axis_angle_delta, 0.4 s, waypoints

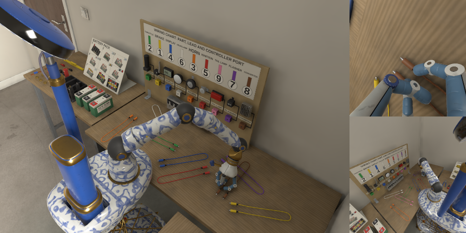R 358 -386 27, -49 -3 -87, 87 2 -49, 29, tips 0 29 102, 17 10 132, -17 10 133. Base. Camera -415 -755 1236, 56 50 -66, 67 -74 1

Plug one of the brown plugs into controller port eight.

position: -0.3 0.3 -1.9; rotation: 0.60 -0.79 -0.08 0.1; gripper: 2.9; thumb: 0.0 0.0 -0.1; index: 0.0 0.0 0.0; middle: 0.0 0.0 -0.1
